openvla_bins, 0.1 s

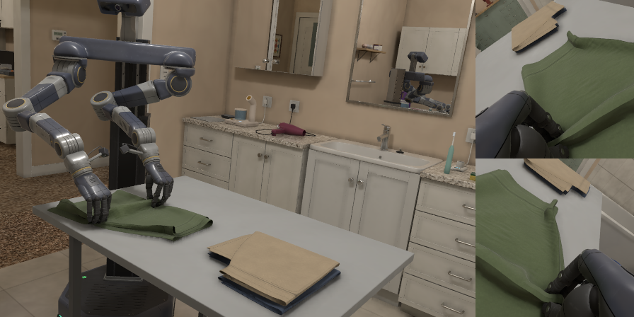R -410 178 1328, -1 95 31, 79 20 -58, 3, tips 15 33 124, 22 50 126, 2 52 124, -13 47 122, -28 49 109. L -283 152 1490, -16 98 12, -79 -20 58, 4, tips 16 -30 125, 21 -50 125, 3 -50 125, -12 -46 121, -28 -49 109. Base. Camera 1326, 9 -97 -22

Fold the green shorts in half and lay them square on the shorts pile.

128 128 128 128 128 128 0 128 128 128 128 128 128 128 128 128 128 128 128 128 128 128 128 128 128 128 128 128 0 128 128 128 128 128 128 128 128 128 128 128 128 128 128 128 128 128 128
